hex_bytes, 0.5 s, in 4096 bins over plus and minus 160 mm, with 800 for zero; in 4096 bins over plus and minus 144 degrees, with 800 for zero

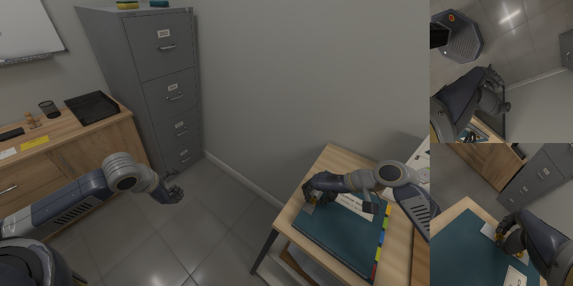R 345 549 318, 1 100 -1, -80 1 60, 15, tips 12 32 124, 24 60 125, 5 64 125, -10 41 57, -22 41 51. L -136 494 362, 49 43 76, 17 -90 40, 47, tips 15 -16 124, 21 -78 125, 4 -78 125, -13 -78 122, -28 -80 109. Base. Camera 597, 0 66 75, 100 0 0

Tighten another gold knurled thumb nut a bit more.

80080D8037FE8029B6FF97EE7D681980481680780081680D8058187F38008008008097FD7FE800800800832800800800800800800800800800800800800800800800800800800
